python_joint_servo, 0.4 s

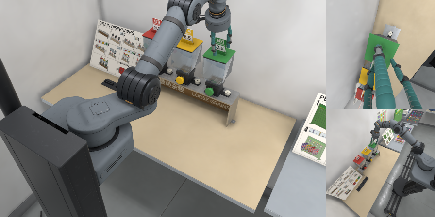R joints 28 -28 53 54 -17 64 11, 780 -70 430, 33 1 -94, -45 -88 -16, 66. Torso joints 976. Base. Camera -329 -513 1164, 60 40 -69, 55 -83 -1
arm.servo_j([0.481, -0.483, 0.918, 0.936, -0.295, 1.112, 0.198])
arm.gripper.move(0.066)
torso.move(0.976)
base.move(0.000, 0.000, 0.000)

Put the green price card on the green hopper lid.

arm.servo_j([0.477, -0.479, 0.922, 0.932, -0.299, 1.115, 0.198])
arm.gripper.move(0.065)
